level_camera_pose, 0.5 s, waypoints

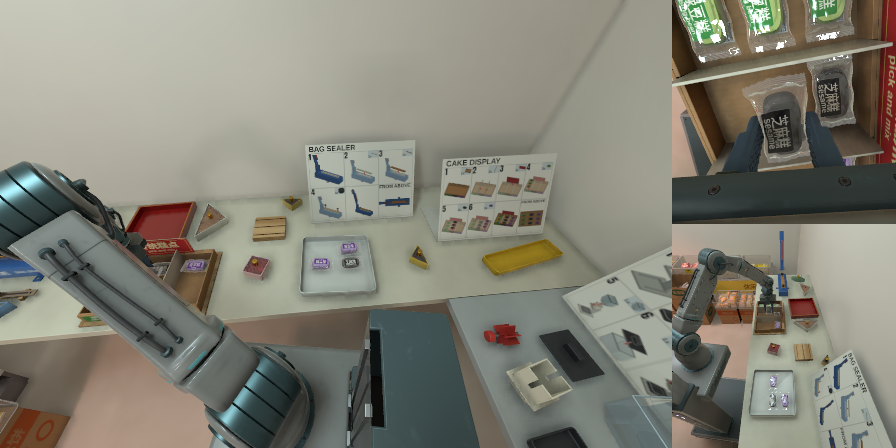R -577 640 418, 1 100 0, 0 0 100, 38. Base. Head -86 46. Camera 724, 0 72 70, 100 0 0
R356660354501600500500500600038 B500500500 E500500

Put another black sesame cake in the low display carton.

R356670354501600500499500600037
